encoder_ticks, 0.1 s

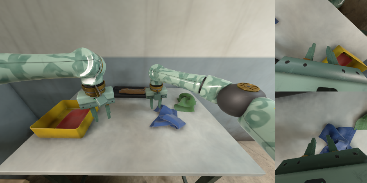R joints 111 12 -97 58 130 -111 -101, 653 -108 876, 1 -7 -100, 4 -100 7, 36. L joints 131 36 -102 108 144 -105 123, 490 141 961, 0 1 -100, -35 94 1, 36. Torso joints 188. Base. Head 0 32. Camera 226 0 1242, 85 0 -52, 0 -100 0
3312,2182,948,2702,3525,791,898,36,3540,2455,887,3279,3681,848,3451,36,188,0,0,2048,2048,2407

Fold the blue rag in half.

3297,2183,948,2706,3506,806,894,36,3540,2455,887,3279,3681,848,3451,36,188,0,0,2048,2046,2407
